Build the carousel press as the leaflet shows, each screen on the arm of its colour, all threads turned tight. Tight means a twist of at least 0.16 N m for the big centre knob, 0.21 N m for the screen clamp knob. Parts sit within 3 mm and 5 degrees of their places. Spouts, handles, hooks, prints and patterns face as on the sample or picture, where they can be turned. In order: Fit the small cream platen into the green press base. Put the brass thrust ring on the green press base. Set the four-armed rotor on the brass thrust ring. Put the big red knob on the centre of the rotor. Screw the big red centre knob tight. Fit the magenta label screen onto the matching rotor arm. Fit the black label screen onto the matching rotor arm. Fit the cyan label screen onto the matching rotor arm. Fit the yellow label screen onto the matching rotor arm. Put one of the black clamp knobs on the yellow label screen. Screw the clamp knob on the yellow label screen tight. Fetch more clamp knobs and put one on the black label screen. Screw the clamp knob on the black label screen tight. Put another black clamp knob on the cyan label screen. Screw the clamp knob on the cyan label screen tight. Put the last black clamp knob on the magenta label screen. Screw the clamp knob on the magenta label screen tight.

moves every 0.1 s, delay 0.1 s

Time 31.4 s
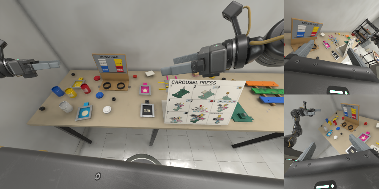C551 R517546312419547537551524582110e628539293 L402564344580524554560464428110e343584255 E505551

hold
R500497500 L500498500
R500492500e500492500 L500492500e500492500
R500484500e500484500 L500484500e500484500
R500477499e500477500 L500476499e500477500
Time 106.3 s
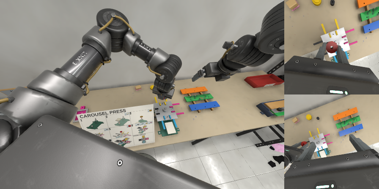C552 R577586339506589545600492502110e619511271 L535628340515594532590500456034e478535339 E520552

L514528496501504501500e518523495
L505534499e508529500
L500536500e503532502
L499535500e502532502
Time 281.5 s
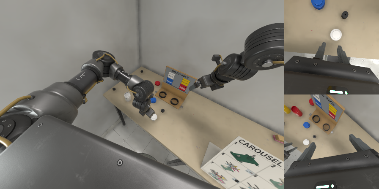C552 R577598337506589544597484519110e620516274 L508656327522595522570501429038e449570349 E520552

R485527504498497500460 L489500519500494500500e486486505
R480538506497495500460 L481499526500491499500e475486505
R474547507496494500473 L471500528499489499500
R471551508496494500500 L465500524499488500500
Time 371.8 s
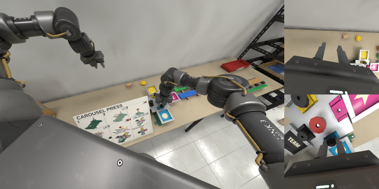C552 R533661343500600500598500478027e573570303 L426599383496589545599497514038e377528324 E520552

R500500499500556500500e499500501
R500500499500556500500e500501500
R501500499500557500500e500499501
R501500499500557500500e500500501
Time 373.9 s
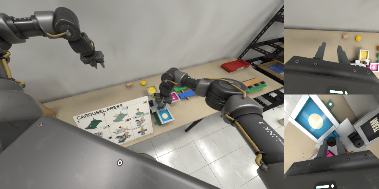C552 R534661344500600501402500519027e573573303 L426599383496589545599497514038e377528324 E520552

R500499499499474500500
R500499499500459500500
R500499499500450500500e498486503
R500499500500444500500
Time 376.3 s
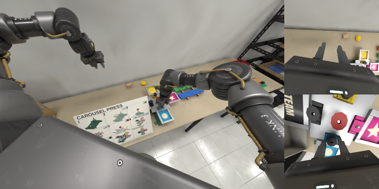C552 R533661343500600500562500578038e569558305 L426599383496589545599497514038e377528325 E520552

R500500499500465500462e501501500
R501500500500480500500
hold
R500500500
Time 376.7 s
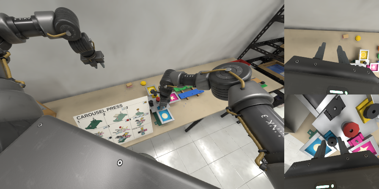C552 R534662344500600500515500599028e569558305 L426599383496589545599497514038e377528325 E520552

hold
hold
R500500499500502500500
R500500499500512500500
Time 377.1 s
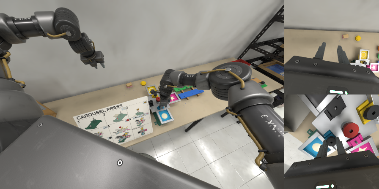C552 R533661343500600500516500599027e569558305 L426599383496589545599497514038e377528324 E520552

R500500499500525500500
R500500499500539500500
R501500499500550501500
R501500500500554501500
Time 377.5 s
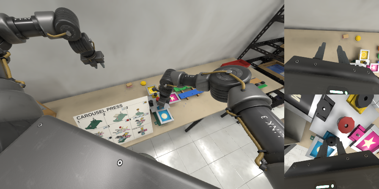C552 R533661343500600500561500579027e571562305 L426599383496589545599497514038e377528324 E520552

R501500500500555500500
R501500500500556500500
R501500500500556501500
R501500500500556500500
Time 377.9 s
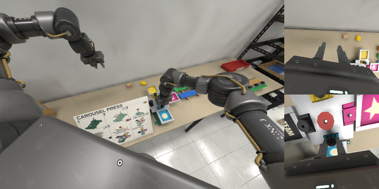C552 R534662343501600500597500523027e572567304 L426599383496589545599497514038e377528324 E520552

R500500500500556500500e502506498
R500500500500555501500e502500500
R500500499500555500500e502500499
R500500499500555500500e501500500
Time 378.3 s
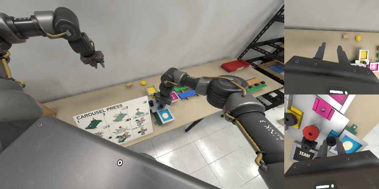C552 R534661344500600499585500447027e573570304 L426599383496589545599497514038e377528324 E520552

R500500499500556500500e501501499
R501500499501556500500e502499500
R501500499501556500500e502500500
R501500499500556500500e502502499
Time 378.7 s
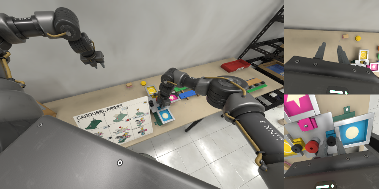C552 R534661344500600500514500401027e573570303 L426599383496589545599497514038e377528324 E520552

R501500498500556500500e501501500
R501500498500556500500e501498500
R501500498500556500500e501498500
R501500497500556500500e501500500
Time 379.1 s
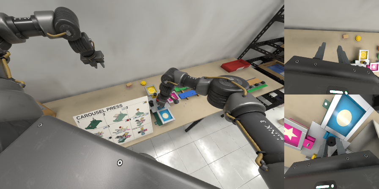C552 R534661344500600500439500420027e573570303 L426599383496589545599497514038e377528324 E520552

R501500497499555500500e501502499
R501500497499555500500e499502500
R501500497500554500500
R501500497500545500500
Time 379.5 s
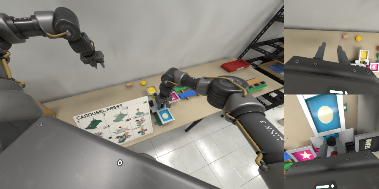C552 R534662344500600501401500485027e573571303 L426599383496589545599497514038e377528324 E520552

R501500497499535500500
R501500497499520500500
hold
hold
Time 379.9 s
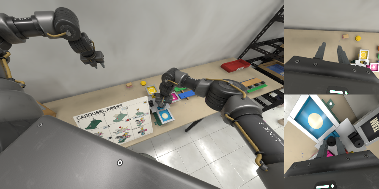C552 R534662344500600501402500518027e573573303 L426599383496589545599497514038e377528324 E520552

hold
R501500498500488500511
R501500498500474500500e499491503
R501499498499460499500
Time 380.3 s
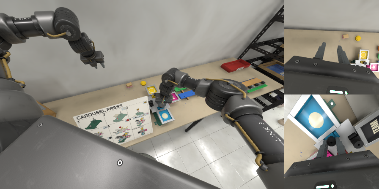C552 R534662344500600501400500503029e573572303 L426599383496589545599497514038e377528324 E520552

R500499499500450499500
R499499500500446500500
R500500499500445500500
R500500500500445500500e497485502
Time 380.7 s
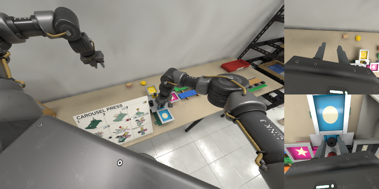C552 R534661344500600500417500444038e572568304 L426599383496589545599497514038e377528325 E520552

R500500499500445500500
R500500499500446500500
R500500499500446500500
R500500500500446500500e492484503
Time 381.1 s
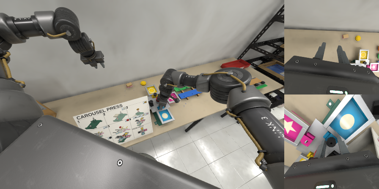C552 R534662344500600500480500402038e571563305 L426599383496589545599497514038e377528325 E520552

R500500500500447500500e495489501
R500499499500455500500
R500499499500467500462e500498500
R501500500500481500500
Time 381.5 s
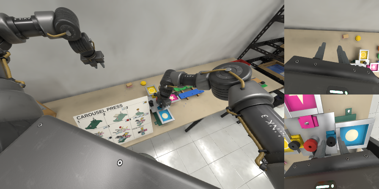C552 R533661343500600500551500414037e569558305 L426599383496589545599497514038e377528324 E520552

hold
hold
R501500499500502500500
R501500499500512500500
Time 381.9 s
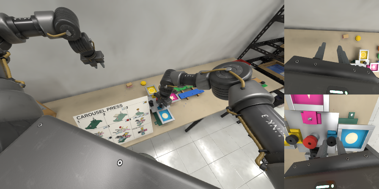C552 R533661344500600500556500417028e569558305 L426599383496589545599497514038e377528324 E520552

R501501499500524500500
R501501499500537500500
R502501499500547500500
R502501499500552500500
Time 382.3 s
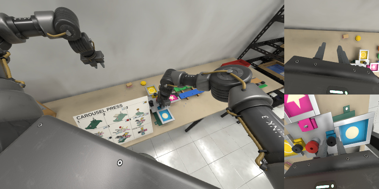C552 R533661344500600500523500403028e570560305 L426599383496589545599497514038e377528324 E520552

R502501499499554500500
R502501498499554500500
R502501498500554500500
R501501498500548500500e504510497
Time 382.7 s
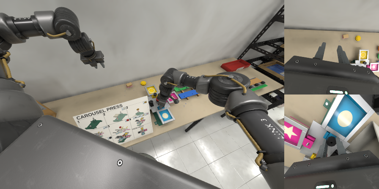C552 R534661344500600501451500413028e572567304 L426599383496589545599497514038e377528324 E520552

R501501498499543500500
R501501497499536500500
R501501497499531500500e499501500
R502501497499526500500
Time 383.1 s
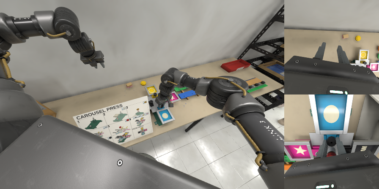C552 R533661344500600501412500452028e573570303 L426599383496589545599497514038e377528324 E520552

R502501498499523500500
R503501498500521500500
R503501498500518500500
R504501498499512500500
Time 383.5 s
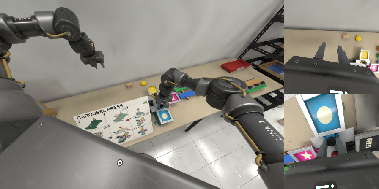C552 R533662344500600501402500479028e573571303 L426599383496589545599497514038e377528324 E520552

hold
hold
R504501498500501500500
R504500499500499500500
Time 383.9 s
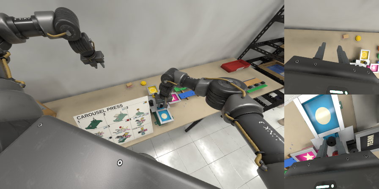C552 R533662344500600501401500485028e573572303 L426599383496589545599497514038e377528324 E520552

R504500499500497500500
R503500499500496500500
R502499499500497500500
R502499499500498500510
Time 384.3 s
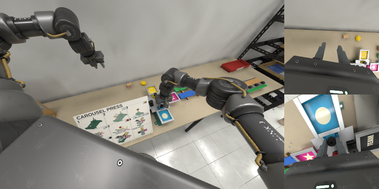C552 R533661344500600501402500479028e573571303 L426599383496589545599497514038e377528324 E520552

hold
hold
hold
hold
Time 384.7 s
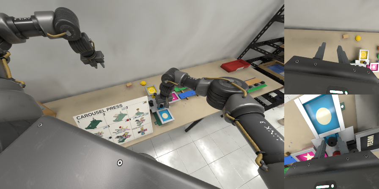C552 R534661344500600501402500478038e573571303 L426599383496589545599497514038e376528325 E520552

R500497500e501492501
R500492500e501487502
R499482501503500500500e508481501
R499475501505500501500e514480500
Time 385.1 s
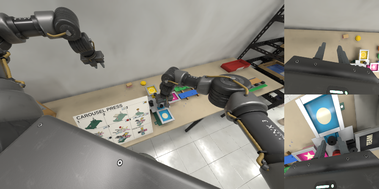C552 R534658344500600502402500479038e575567304 L426599383496589545599497514038e377528324 E520552

R500468502510500502500
R500465503514500503500
R500465504517500503500
R500467505517500503500
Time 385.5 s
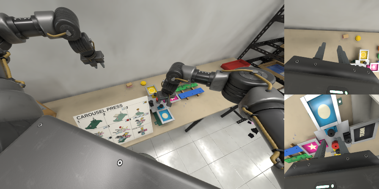C552 R533646345497599517402501479038e582561303 L426599383496589545599497514038e377528324 E520552

R499473504514500503500
R499482502510500502500
R499491501505500501500
hold
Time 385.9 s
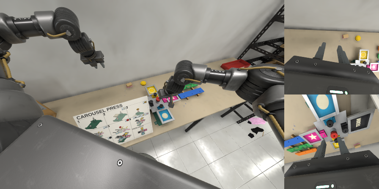C552 R533636346494594534402501479038e591556301 L426599383496589545599497514038e376528325 E520552

hold
hold
hold
B498500498
B494500492
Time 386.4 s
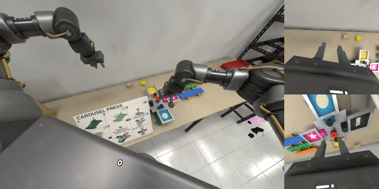C552 R533636346494594534402501479038e592556300 L426599383496589545599497514038e376528324 E520552

B489500484
B482500476
R502499498 L502498498 B476500470
R502499497501500500500 B471501463
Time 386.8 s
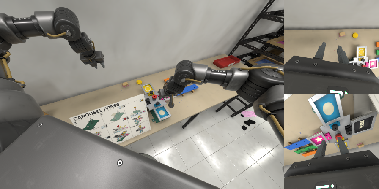C552 R533636346494594534402501479038e591556299 L426599383496589545599497514038e376528324 E520552

B466501457
B461501450
L500499499 B457501443
B454502435
